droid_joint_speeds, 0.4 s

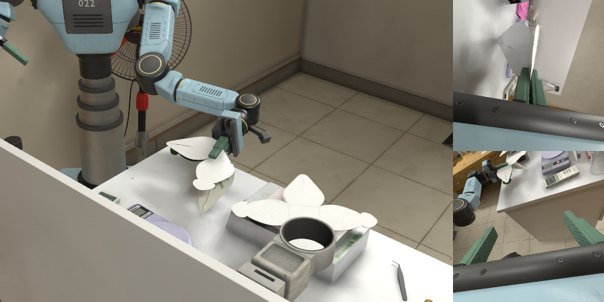R joints 29 23 7 126 -104 100 -3, 427 -183 238, 42 76 -50, 78 -58 -23, 110. L joints 58 -14 79 78 21 -92 172, 634 327 98, 84 -52 -17, 11 -14 98, 2. Torso joints 183. Camera 1881 173 891, -84 12 -53, 12 99 4

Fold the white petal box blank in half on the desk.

[0.00, 0.00, 0.00, 0.00, 0.00, 0.00, 0.00, 0.00, 0.10, 0.01, 0.29, 0.00, -0.53, -0.03, -0.11, 0.98, -0.001]
